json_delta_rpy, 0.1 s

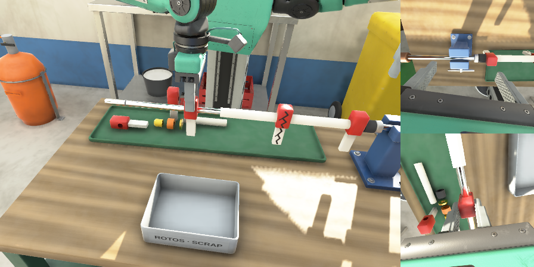R 558 39 150, 1 1 -100, 99 16 1, 27. L 507 474 264, 0 0 -100, 0 -100 0, 110. Camera 1035 194 454, -76 -21 -62, -29 96 3

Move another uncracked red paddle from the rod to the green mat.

{"right": {"position": {"x": 3.8, "y": -23.5, "z": 0.0}, "grip": 0.00}, "left": {"position": {"x": -0.1, "y": 0.1, "z": 0.0}}}
